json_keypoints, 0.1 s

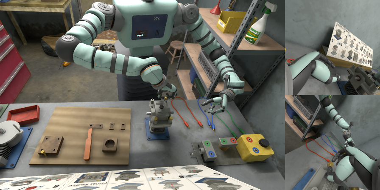R 455 -21 161, 0 -1 -100, 18 98 -1, 9, tips 15 24 90, 15 55 92, 5 36 60. L 542 136 157, -20 -95 -26, -98 21 0, 12, tips 13 -22 104, 13 -56 105, 5 -37 62. Base. Camera 871 -292 678, -65 24 -72, 29 96 6
{"right": {"points": [454.7, -19.2, 281.3, 452.2, -35.2, 161.5, 457.4, -6.8, 161.1], "thumb": [14.9, 24.1, 90.5], "index": [14.9, 54.9, 91.9], "middle": [5.3, 36.2, 60.0]}, "left": {"points": [565.6, 248.9, 187.8, 526.2, 138.8, 156.9, 557.1, 132.2, 156.9], "thumb": [12.7, -22.3, 104.2], "index": [12.9, -56.4, 105.3], "middle": [5.5, -36.6, 62.4]}, "base": [0.0, 0.0, 0.000]}

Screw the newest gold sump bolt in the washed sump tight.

{"right": {"points": [454.8, -19.1, 281.0, 456.3, -30.4, 161.1, 452.7, -9.4, 161.0], "thumb": [14.9, 29.1, 90.5], "index": [15.1, 50.1, 91.7], "middle": [5.3, 36.3, 61.5]}, "left": {"points": [565.7, 248.7, 187.4, 526.1, 138.6, 156.5, 557.3, 132.0, 156.5], "thumb": [12.9, -22.4, 104.4], "index": [12.5, -56.0, 105.1], "middle": [5.4, -36.6, 62.6]}}
